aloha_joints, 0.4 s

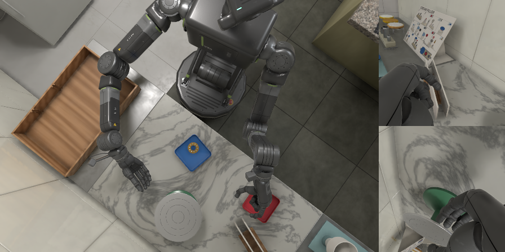R joints 80 25 -61 63 -81 48 -40, 718 -26 157, 47 87 16, 12 12 -99, 34, tips 15 22 124, 21 71 125, 4 71 125, -12 72 122, -28 74 109. L joints 55 12 6 115 -7 -103 59, 586 344 227, 68 -23 -69, -45 -88 -15, 45, tips 15 -6 121, 15 -88 122, 6 -43 74, -10 -40 66, -22 -39 60. Torso joints 223. Base. Camera 478 73 1108, -7 -4 -100, -45 89 -1
[0.957, 0.218, 0.109, 2.004, -0.124, -1.792, 1.025, 0.47, 0.015, -0.006, 0.121, 0.015, -0.088, 0.122, 0.006, -0.043, 0.074, -0.010, -0.040, 0.066, -0.022, -0.039, 0.060, 1.398, 0.429, -1.061, 1.105, -1.409, 0.835, -0.699, 0.36, 0.015, 0.022, 0.124, 0.021, 0.071, 0.125, 0.004, 0.071, 0.125, -0.012, 0.072, 0.122, -0.028, 0.074, 0.109, 0.223, 0.000, 0.000, 0.000]

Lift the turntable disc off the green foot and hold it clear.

[1.031, 0.226, 0.036, 1.818, 0.124, -1.768, 1.015, 0.47, 0.015, -0.006, 0.121, 0.015, -0.088, 0.122, 0.006, -0.043, 0.075, -0.010, -0.040, 0.065, -0.021, -0.039, 0.060, 1.408, 0.304, -1.210, 1.021, -1.729, 0.547, -0.237, 0.35, 0.015, 0.022, 0.124, 0.021, 0.071, 0.126, 0.004, 0.071, 0.125, -0.012, 0.072, 0.122, -0.028, 0.074, 0.109, 0.222, 0.000, 0.000, 0.000]
